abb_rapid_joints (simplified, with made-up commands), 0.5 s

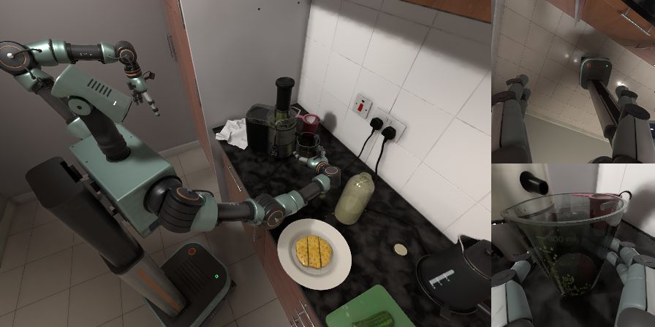R joints 47 22 42 87 -71 7, 747 -267 958, 57 78 -27, 81 -59 0, 105, tips 0 -61 146, 12 61 147, -12 60 147. L joints 19 143 129 -36 77 -67, 314 326 1197, 0 0 -100, 0 -100 0, 126, tips 0 75 145, 12 -74 147, -12 -74 147. Torso joints 676. Camera -54 -614 1770, 49 47 -73, 66 -75 -4
T_ROB_R: MoveAbsJ [47.4,21.6,42.0,87.3,-71.0,6.9], v10, fine, tool0;
T_ROB_R: g_MoveTo 104.7;
T_ROB_R: Set_thumb [0.0,-61.5,145.5];
T_ROB_R: Set_index [11.5,60.6,147.0];
T_ROB_R: Set_middle [-11.5,60.2,146.9];
T_ROB_L: MoveAbsJ [18.9,143.1,128.6,-35.6,77.4,-67.4], v10, fine, tool0;
T_ROB_L: g_MoveTo 126.1;
T_ROB_L: Set_thumb [0.0,75.1,145.4];
T_ROB_L: Set_index [11.5,-74.1,146.5];
T_ROB_L: Set_middle [-11.5,-74.1,146.5];
Set_torso [675.8];

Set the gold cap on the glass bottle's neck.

T_ROB_R: MoveAbsJ [32.7,25.7,69.2,77.9,-62.0,28.0], v300, fine, tool0;
T_ROB_R: g_MoveTo 105.0;
T_ROB_R: Set_thumb [0.0,-61.4,145.6];
T_ROB_R: Set_index [11.5,60.4,147.0];
